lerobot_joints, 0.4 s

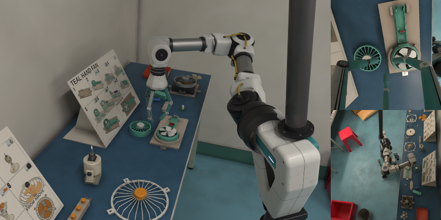R joints 68 115 -51 115 -75 88 68, 350 -500 89, 0 0 -100, -46 89 0, 41, tips 0 -27 199, 23 13 199, -23 14 200. Torso joints 165. Base. Camera 547 600 760, -19 -85 -49, -98 17 8
{"j1.pos": 68.0, "j2.pos": 114.6, "j3.pos": -51.3, "j4.pos": 115.1, "j5.pos": -75.3, "j6.pos": 88.0, "j7.pos": 67.9, "grip.pos": 23, "thumb_x.pos": 0.0, "thumb_y.pos": -27.1, "thumb_z.pos": 199.2, "index_x.pos": 22.9, "index_y.pos": 13.1, "index_z.pos": 199.4, "middle_x.pos": -23.0, "middle_y.pos": 14.0, "middle_z.pos": 199.6, "t1.pos": 165.4, "forward.pos": 0.0, "left.pos": 0.0, "turn_left.pos": 0.0}

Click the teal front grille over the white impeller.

{"j1.pos": 62.9, "j2.pos": 106.1, "j3.pos": -46.0, "j4.pos": 105.0, "j5.pos": -79.5, "j6.pos": 90.1, "j7.pos": 79.1, "grip.pos": 25, "thumb_x.pos": 0.0, "thumb_y.pos": -27.7, "thumb_z.pos": 199.2, "index_x.pos": 23.6, "index_y.pos": 13.5, "index_z.pos": 199.5, "middle_x.pos": -23.9, "middle_y.pos": 14.3, "middle_z.pos": 199.8, "t1.pos": 165.4, "forward.pos": 0.0, "left.pos": 0.2, "turn_left.pos": 0.0}
